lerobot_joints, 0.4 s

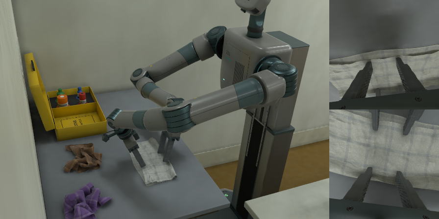R joints 58 22 -92 125 -134 98 100, 433 -34 21, 20 0 -98, 0 -100 0, 56. L joints 81 4 -111 69 -70 77 -120, 545 -34 20, -39 0 -92, 0 -100 0, 56. Torso joints 763. Base. Camera 973 1223 1045, -34 -80 -49, -93 37 4
{"right_j1.pos": 58.0, "right_j2.pos": 21.8, "right_j3.pos": -91.7, "right_j4.pos": 124.6, "right_j5.pos": -134.0, "right_j6.pos": 97.9, "right_j7.pos": 100.2, "right_grip.pos": 44, "left_j1.pos": 80.5, "left_j2.pos": 3.9, "left_j3.pos": -111.0, "left_j4.pos": 68.9, "left_j5.pos": -69.8, "left_j6.pos": 76.7, "left_j7.pos": -120.1, "left_grip.pos": 44, "t1.pos": 763.4, "forward.pos": 0.0, "left.pos": 0.0, "turn_left.pos": 0.0}

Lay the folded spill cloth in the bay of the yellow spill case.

{"right_j1.pos": 57.5, "right_j2.pos": 21.8, "right_j3.pos": -92.1, "right_j4.pos": 123.8, "right_j5.pos": -134.7, "right_j6.pos": 97.2, "right_j7.pos": 99.8, "right_grip.pos": 44, "left_j1.pos": 80.0, "left_j2.pos": 3.7, "left_j3.pos": -111.2, "left_j4.pos": 68.1, "left_j5.pos": -70.0, "left_j6.pos": 76.6, "left_j7.pos": -120.6, "left_grip.pos": 44, "t1.pos": 763.2, "forward.pos": 0.0, "left.pos": 0.0, "turn_left.pos": 0.0}
